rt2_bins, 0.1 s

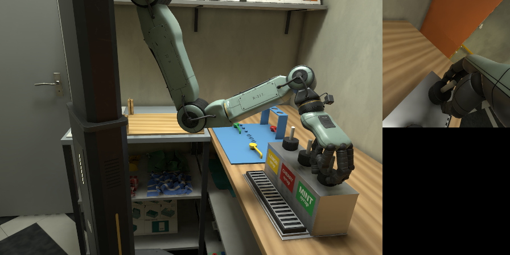R 344 -497 167, -1 -6 -100, -29 -96 6, 35, tips 8 30 147, 32 87 150, 8 80 148, -13 52 67. Base. Camera -309 -800 533, 53 77 -37, 83 -56 3

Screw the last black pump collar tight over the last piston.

0 128 128 128 128 128 128 212 124 124 129 129 131 129 128 130 129 128 128 128 128 128 128
